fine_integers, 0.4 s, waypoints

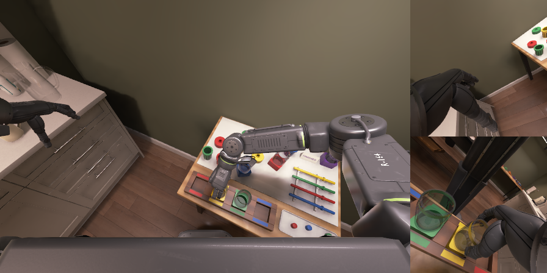R 310 -60 945, 0 0 -100, -87 49 0, 54, tips 13 6 104, 21 72 106, 6 73 106, -8 35 47, -18 35 42. L 387 392 1218, 0 0 -100, -97 26 0, 81, tips 13 10 103, 18 -89 104, 3 -90 105, -11 -90 102, -24 -88 86. Base. Head 0 55. Camera 125 2 1560, 57 0 -82, 0 -100 0
30997,-5982,94523,-15919,27061,18,5386,1265,597,10450,2068,7223,10577,608,7263,10550,-805,3505,4705,-1828,3519,4243,38663,39166,121787,19123,-24909,-57,8060,1265,1037,10330,1773,-8906,10425,337,-8955,10524,-1054,-9011,10210,-2367,-8789,8573,0,0,0,4,9602

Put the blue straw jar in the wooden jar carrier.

31730,-6664,100329,-15820,27151,17,7250,1266,-360,10457,1975,8083,10593,510,8257,10557,-803,3382,5346,-1836,3333,4645,38659,39159,121796,19122,-24908,-58,8060,1266,1037,10330,1773,-8906,10425,337,-8955,10524,-1054,-9011,10210,-2367,-8789,8573,0,9,1,8,9601
